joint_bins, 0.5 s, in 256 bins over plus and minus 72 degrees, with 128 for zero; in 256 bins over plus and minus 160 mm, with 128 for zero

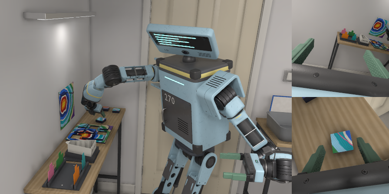R joints 105 -3 132 87 22 43 105, 310 -568 63, -52 -41 -75, -62 79 0, 71. L joints -24 27 68 111 128 -83 117, 230 506 258, 77 -63 -7, -63 -78 5, 110. Torso joints 508. Base. Camera 919 1077 782, -49 -82 -31, -87 50 5

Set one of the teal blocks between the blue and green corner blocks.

125 131 129 127 129 126 128 164 128 128 128 128 128 128 128 255 128 128 128 128
